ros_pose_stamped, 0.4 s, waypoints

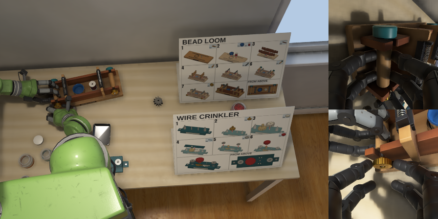R 502 -125 37, 70 24 -67, -15 -87 -47, 29, tips 19 -23 147, 18 23 146, -18 20 145, -18 -20 145. L 576 -138 46, -13 -74 -66, -11 -65 75, 15, tips 18 16 145, 18 -15 145, -18 -15 145, -18 16 145. Base. Camera -194 -292 1469, 34 -15 -93, -40 -91 0
right_pose: {position: {x: 0.5016, y: -0.1250, z: 0.0368}, orientation: {x: -0.898, y: 0.161, z: -0.357, w: 0.199}}
right_gripper: {position: 0.0294}
right_thumb: {thumb_x: 0.0187, thumb_y: -0.0227, thumb_z: 0.1466}
right_index: {index_x: 0.0184, index_y: 0.0227, index_z: 0.1464}
right_middle: {middle_x: -0.0184, middle_y: 0.0200, middle_z: 0.1455}
right_ring: {ring_x: -0.0184, ring_y: -0.0199, ring_z: 0.1455}
left_pose: {position: {x: 0.5759, y: -0.1377, z: 0.0461}, orientation: {x: 0.908, y: -0.079, z: -0.036, w: 0.409}}
left_gripper: {position: 0.0154}
left_thumb: {thumb_x: 0.0185, thumb_y: 0.0162, thumb_z: 0.1451}
left_index: {index_x: 0.0184, index_y: -0.0152, index_z: 0.1453}
left_middle: {middle_x: -0.0184, middle_y: -0.0152, middle_z: 0.1453}
left_ring: {ring_x: -0.0184, ring_y: 0.0161, ring_z: 0.1454}
base: {forward: 0.0000, left: 0.0000, turn_left: 0.000}

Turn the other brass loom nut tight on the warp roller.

right_pose: {position: {x: 0.5011, y: -0.1296, z: 0.0347}, orientation: {x: -0.931, y: 0.041, z: -0.336, w: -0.137}}
right_gripper: {position: 0.0257}
right_thumb: {thumb_x: 0.0188, thumb_y: -0.0196, thumb_z: 0.1466}
right_index: {index_x: 0.0184, index_y: 0.0207, index_z: 0.1464}
right_middle: {middle_x: -0.0184, middle_y: 0.0200, middle_z: 0.1461}
right_ring: {ring_x: -0.0184, ring_y: -0.0199, ring_z: 0.1461}
left_pose: {position: {x: 0.5739, y: -0.1391, z: 0.0422}, orientation: {x: 0.953, y: -0.084, z: -0.028, w: 0.289}}
left_gripper: {position: 0.0007}
left_thumb: {thumb_x: 0.0185, thumb_y: -0.0033, thumb_z: 0.1362}
left_index: {index_x: 0.0184, index_y: 0.0119, index_z: 0.1322}
left_middle: {middle_x: -0.0184, middle_y: 0.0121, middle_z: 0.1321}
left_ring: {ring_x: -0.0184, ring_y: -0.0157, ring_z: 0.1277}
base: {forward: 0.0000, left: 0.0002, turn_left: 0.000}
